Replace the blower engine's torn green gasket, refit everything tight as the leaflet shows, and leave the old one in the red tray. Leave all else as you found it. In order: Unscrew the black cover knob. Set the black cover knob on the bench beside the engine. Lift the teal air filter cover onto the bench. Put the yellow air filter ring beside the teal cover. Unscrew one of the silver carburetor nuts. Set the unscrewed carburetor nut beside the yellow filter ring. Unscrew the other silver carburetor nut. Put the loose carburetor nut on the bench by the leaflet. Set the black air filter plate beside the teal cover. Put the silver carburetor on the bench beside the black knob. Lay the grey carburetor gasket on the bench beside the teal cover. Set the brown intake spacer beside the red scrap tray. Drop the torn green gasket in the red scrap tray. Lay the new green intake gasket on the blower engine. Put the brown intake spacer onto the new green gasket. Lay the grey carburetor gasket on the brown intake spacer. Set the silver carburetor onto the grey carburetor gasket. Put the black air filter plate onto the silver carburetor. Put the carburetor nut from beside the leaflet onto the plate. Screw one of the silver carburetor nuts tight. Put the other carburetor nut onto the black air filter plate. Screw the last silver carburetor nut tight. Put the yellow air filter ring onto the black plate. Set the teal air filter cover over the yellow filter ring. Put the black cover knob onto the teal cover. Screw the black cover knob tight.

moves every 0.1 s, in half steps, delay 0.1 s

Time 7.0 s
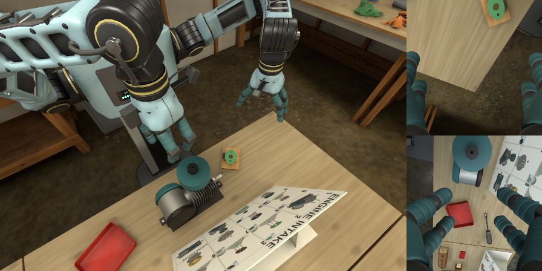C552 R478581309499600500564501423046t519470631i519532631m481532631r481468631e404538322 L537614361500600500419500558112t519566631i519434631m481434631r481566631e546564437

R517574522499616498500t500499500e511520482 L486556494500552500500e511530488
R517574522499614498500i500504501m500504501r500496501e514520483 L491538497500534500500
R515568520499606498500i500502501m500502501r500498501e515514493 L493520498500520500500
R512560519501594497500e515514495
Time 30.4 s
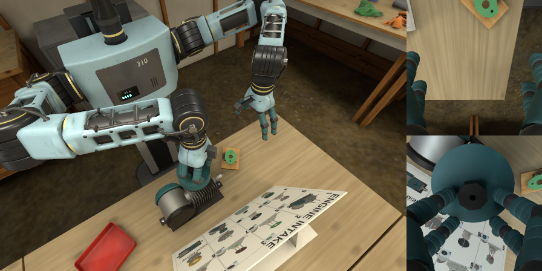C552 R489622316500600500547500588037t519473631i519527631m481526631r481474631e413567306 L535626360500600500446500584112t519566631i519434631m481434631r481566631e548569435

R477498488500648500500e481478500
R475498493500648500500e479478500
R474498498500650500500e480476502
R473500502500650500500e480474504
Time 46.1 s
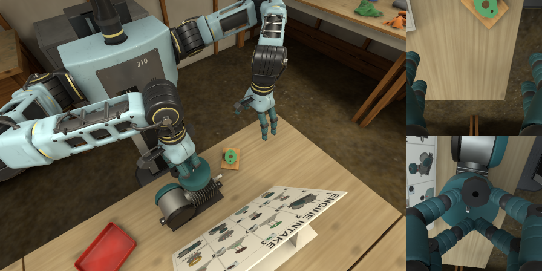C552 R478616314501600499438501578025t518481631i519522631m481506627r481493627e403568301 L535626360500600500446500584112t519566631i519434631m481434631r481566631e548569435

R464506461502614499500i499479492m500496498r500504498e464494493
R464506461502614499500t500511496i499480493m500498499r500503499e464496493
R464508461501614502500i499481493r500502499e467492496
R465510463501614502500i499481493
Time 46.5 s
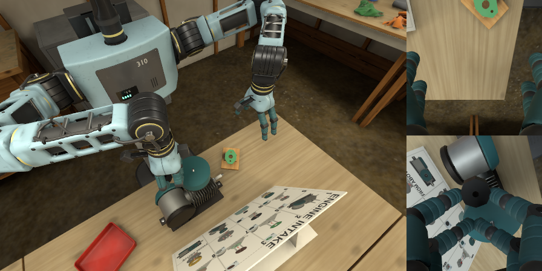C552 R473617308501600500498500600025t518481630i519522631m481506627r481493627e397567300 L535626360500600500446500584112t519566631i519434631m481434631r481566631e548569435

R465516463501614502500i499480492m500497498r500503498
R465524463500614500500t501512496i498479492m500496498r500504498
R465530463500616500500i498478492e467504494
R465536463500616500500t500514495i498477491m500495497r500506497e467504496
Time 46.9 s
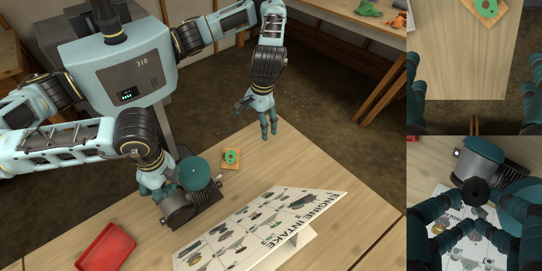C552 R468620302500600500559500581025t519481631i519522631m481506626r481493626e391567299 L535626360500600500446500584112t519566631i519434631m481434631r481566631e548569435

R465540463500614500500i498477491m500494497e469506495
R465540463500614500500i499477491e469508495
R464540461500614500500i499477491e472508496
R465542463500614500500i499477491e472508496
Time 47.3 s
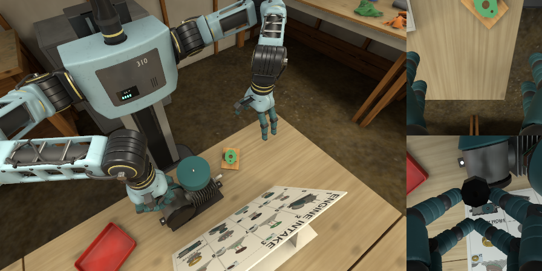C552 R462627296500600500596500529025t518481630i519522631m481506626r481494626e386568298 L535626360500600500446500584112t519566631i519434631m481434631r481566631e548569435

R465542463500614500500i499477491e474508498
R465542463500614500500i499477491e474508498
R465542463500616500500i499477491
R465542463500616500500i498477491
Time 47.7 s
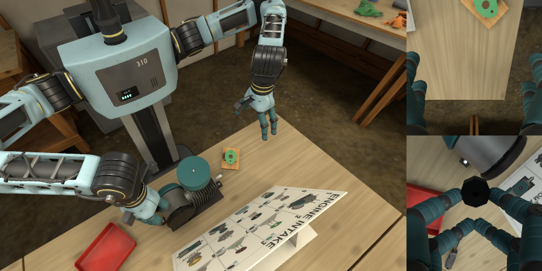C552 R456635288500600500591500458025t518481630i519522631m481506626r481494626e380569298 L535626360500600500446500584112t519566631i519434631m481434631r481566631e548569435

R465554463500614500500i498477491
R466574465499612498500i498477491e484522495
R468598466499606498500i498477491e491532492
R471616469499598498500i498477491e499536492
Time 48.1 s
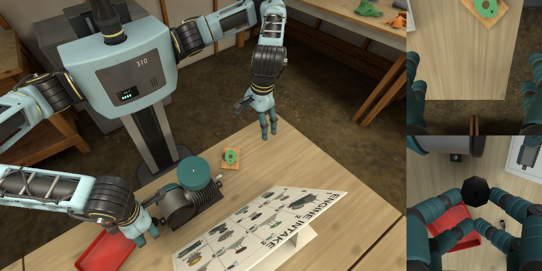C552 R451644283500600500554500416025t518481630i519522631m481506626r481494626e378572297 L535626360500600500446500584112t519566631i519434631m481434631r481566631e548569435

R475622474500582500500i498477491m500495498
R481620479500562500500i498477491
R488606487498540501500i498477491
R492588494497522499500i498477491
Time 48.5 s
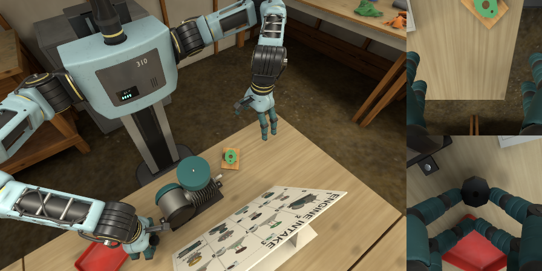C552 R448664279500600501511501401025t518481630i519522631m481506626r481494626e378578296 L535626360500600500446500584112t519566631i519434631m481434631r481566631e548569435

R496566499i498477492r500505498
R498548501t500513496i498477492
R499530503i498478492
Rt500511497i498481493m500498499r500502499
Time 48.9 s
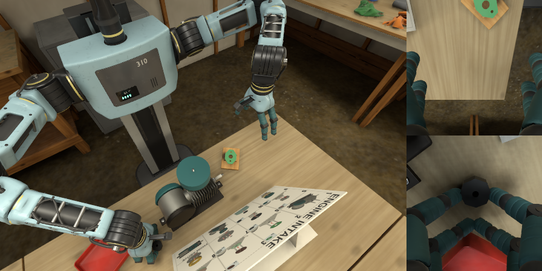C552 R447675278500600500505500400025t518481631i519522631m481506626r481493626e380584295 L535626360500600500446500584112t519566631i519434631m481434631r481566631e548569435

Rt500507498i498488496m500504502r500496502
Rt500505499i498490497m500507503r500494503
Ri498490497r500494502
Ri498490497m500504501
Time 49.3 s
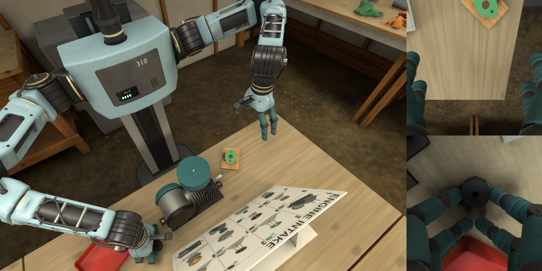C552 R447676278500600500505500400026t518480631i519522631m481510628r481490628e381585295 L535626360500600500446500584112t519566631i519434631m481434631r481566631e548569435

Ri498490497r500498500
Ri498490497
Ri498490497
Ri498490497
Ri498490497
Ri498490497
Ri498490497
Ri498490497
Ri498490497
Rt500504499i498492498 L498498501t500495500i500505500m500505500r500495500
Rt500501500i499497500 L490498495
Rt500499500i500501500m500501500r500499500 L478496484t500495500i500505500m500505500r500495500
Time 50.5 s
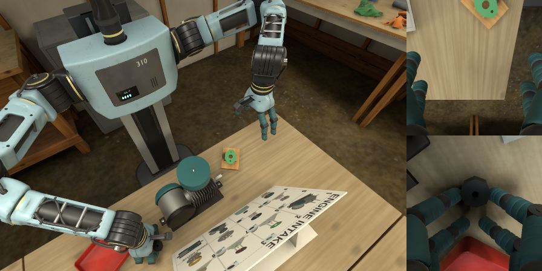C552 R447676278501600500505500400027t518480631i519522631m481513629r481487629e381585295 L534626360500600500446500584111t519563631i519436631m481436631r481564631e548569435

Rt500497500i500503500m500503500r500497500 L460492467t500497501i500505502m500505502r500495502
R498498501t500495499i500505499m500506500r500494500 L440488450t500483503i500526504m500526504r500474504
R498488501t500492499i500508499m500512501r500489501 L422484434t500492501i500512502m500511502r500488502e484458417
R498472501t500495500i500504500m500511502r500489502e498482501 L409482424498500501500t500482502i500528501m500528501r500472501e475454403
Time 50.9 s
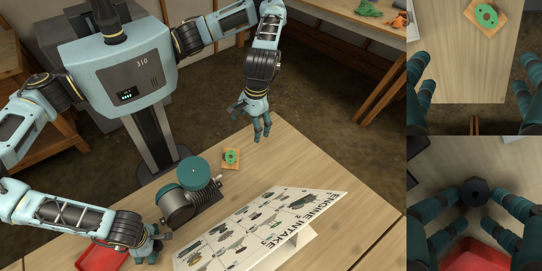C552 R447676278500600500505500400034t518476631i519526631m481516629r481483629e381585295 L528625354500600501446500584086t519552633i519450634m481450634r481550634e547567429

R492446502500496500500i500501500m500509502r500491502 L403480420t500509498i500487497m500487497r500513497e467454395
R482422508500490500500 L398480417
R465400515500480500500m500503501r500497501 L397478415
R448388523500470500500i500499500 L397480415i500491497m500491497r500509497
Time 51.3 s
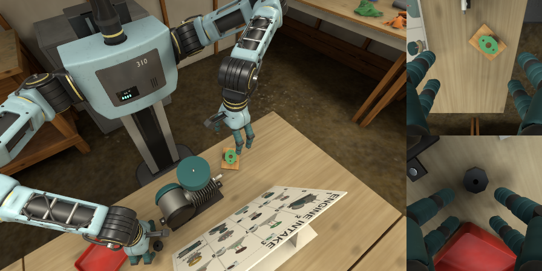C552 R446667279501600499508499400041t518472631i519529631m481526631r481474631e378581295 L513622341501600501446500584094t519556632i519447633m481446633r481554633e542559413

R437384526501462502500 L397480415e441480395
R431382528501458502500m500501500r500499500 L398484417m500499499r500501499e434484399
R432382530501456502500 L406488421
R432384530501456502500 L415494431
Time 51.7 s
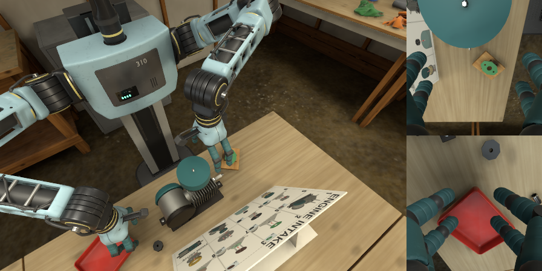C552 R436648282501600499528499404040t518472631i519528631m481527631r481472631e365575299 L496619327500600501446499584101t519559632i519441631m481441631r481559631e533555396

R438392528501460504500 L435496447
R445404524501464504500e446486530 L455498464
R458426520503474503500 L476498483
R471448515503482503500
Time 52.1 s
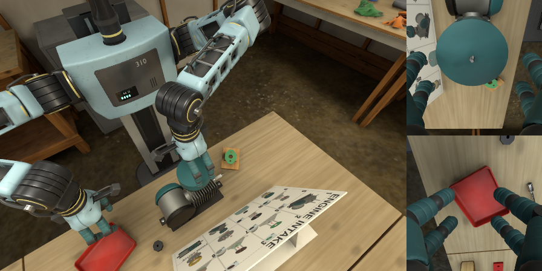C552 R426631286501600499549498413040t518472631i519528631m481528631r481472631e352573305 L485618318500600501446500584101t519559632i519441631m481441631r481559631e524555385

R485470511501490502500
R494484506501494502500 L501500502
R497494503
L501500502
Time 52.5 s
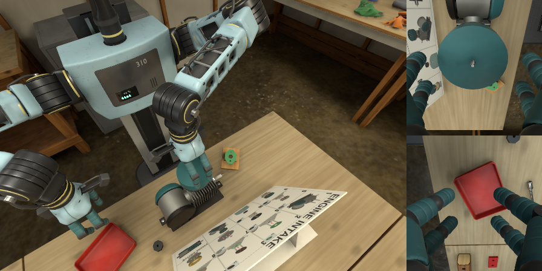C552 R423626288501600500554499416040t518472631i519528631m481528631r481472631e349572307 L485618317500600500446500584101t519559632i519441631m481441631r481559631e523556384

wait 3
R501498504
R504498505 L504498505
hold
R504498505
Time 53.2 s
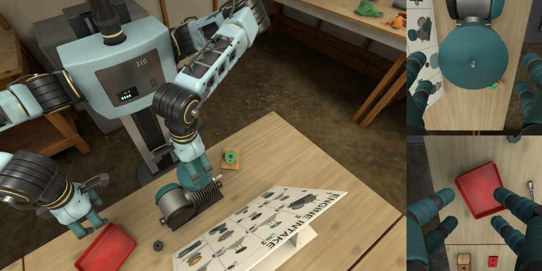C552 R423626288501600500554500416040t518472631i519528631m481528631r481472631e349572307 L485618317500600500446500584101t519559632i519441631m481441631r481559631e523556384

hold
L501500504
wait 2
Rt500493500i500507500m500507500r500493500 L501510502
L500524500
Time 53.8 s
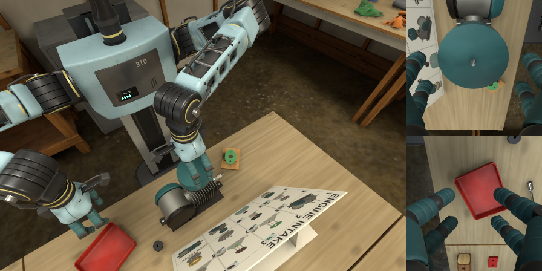C552 R424626288501600500554500416041t518472631i519528631m481528631r481472631e349572307 L485618318500600500446500584101t519559632i519441631m481441631r481559631e523556384

L500542500e499512490
L498552501
L499548503
L501538502
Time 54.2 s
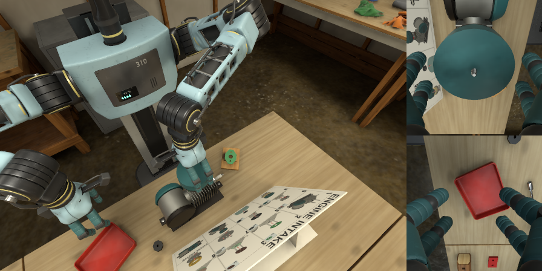C552 R424626288501600500554500416053t518465631i519535631m481534631r481466631e349572307 L485625317500600500446500584101t519559632i519441631m481441631r481559631e523557383

hold
L501510504
hold
hold
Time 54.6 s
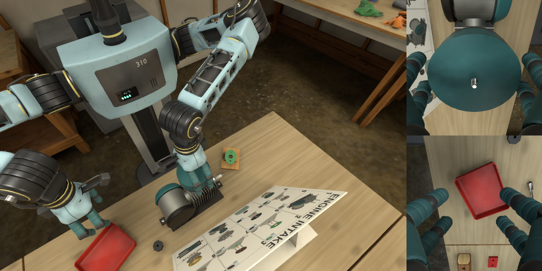C552 R424626288501600500554500416054t518465631i519535631m481534631r481465631e349572307 L485629317500600500446500584101t519559632i519441631m481441631r481559631e524559382

hold
Lt500495499i500507500m500506500r500494500
Lt500489499i500511500m500511500r500489500
Lt500496500i500502500m500502500r500498500
Lt500496501i500509501m500509501r500491501
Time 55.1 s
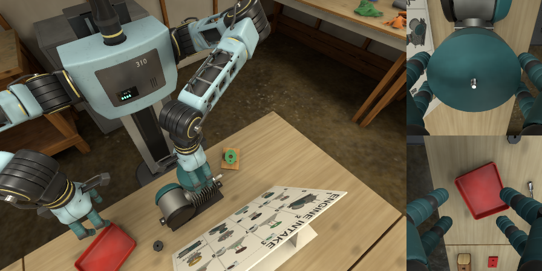C552 R424626288501600500554500416054t518465631i519535631m481534631r481465631e349572307 L485629317500600500446500584088t519552631i519448631m481448631r481552631e524559382

Lt500492501i500515501m500515501r500485501
Lt500487500i500522500m500521500r500479500
Lt500488500i500519500
L501492502i500519500
L501484502
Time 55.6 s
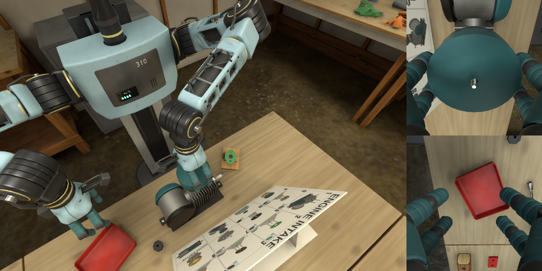C552 R424626288501600500554500416054t518465631i519535631m481534631r481465631e349572307 L485629317500600500446500584083t519550631i519450631m481450631r481550631e524559382

L501470502
L501460504
L499450504
L499444504
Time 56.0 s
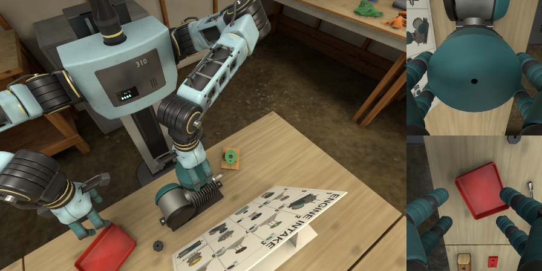C552 R424626288501600500554500416054t518465631i519535631m481534631r481465631e349572307 L485624317500600500446500584083t519550631i519450631m481450631r481550631e524558382

L501450502
L501462502e490484503
L501478502
hold
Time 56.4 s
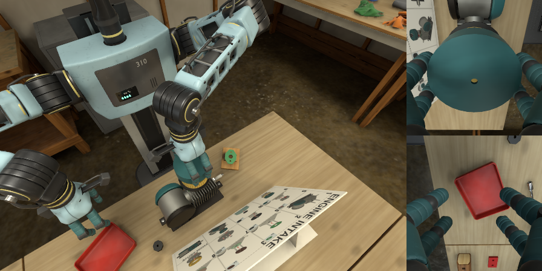C552 R424626288501600500554500416054t518465631i519535631m481534631r481465631e349572307 L485617317500600500446500584083t519550631i519450631m481450631r481550631e523556384

hold
hold
L511494509
L526490515
L551488528
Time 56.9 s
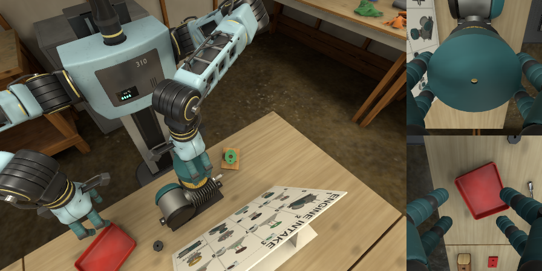C552 R424626288501600500554500416054t518465631i519535631m481534631r481465631e349572307 L485616317500600500446500584083t519550631i519450631m481450631r481550631e523554384

L577492538
L599504548
L613520552e559516567
L614542554e557524568
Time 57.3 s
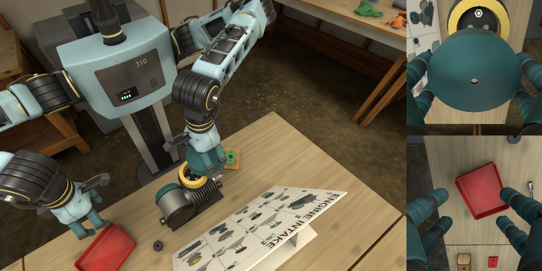C552 R423626288501600500554500416054t518465631i519535631m481534631r481465631e349572307 L496615322500600499446500584083t519550631i519450631m481450631r481550631e530555391

L609560553502498499500e552530563
L602576551e548538558
L600584550e542540554
L597588549
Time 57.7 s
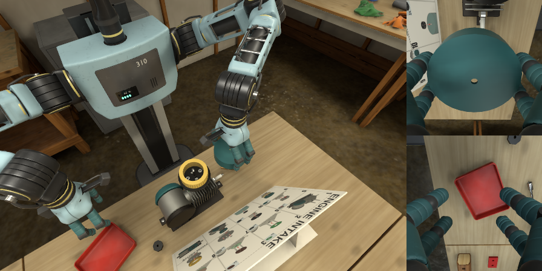C552 R424626288501600500554500416054t518465631i519535631m481534631r481465631e349572307 L514623330500600500446500584083t519550631i519450631m481450631r481550631e539560402

L597588547
L595588547
L595588547
L595588547
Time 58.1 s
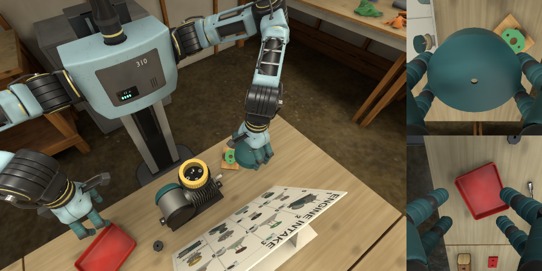C552 R424626288501600500554500416054t518465631i519535631m481534631r481465631e349572307 L530638337499600500446500584083t519550631i519450631m481450631r481550631e545567411

L597588547e522558541
L597588547e518556536
L594588546e514550529
L577588538e509546516
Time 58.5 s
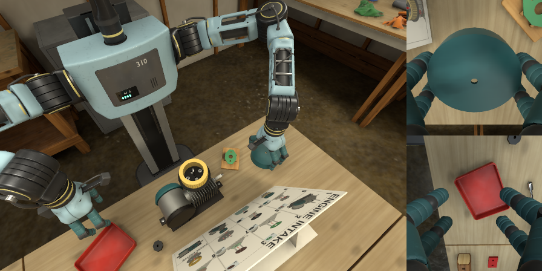C552 R424626288501600500554500416054t518465631i519535631m481534631r481465631e349572307 L546653344499600500445499584083t519550631i519450631m481450631r481550631e549576418

L557588528e507550508
L533580517
L516566510
L503548503
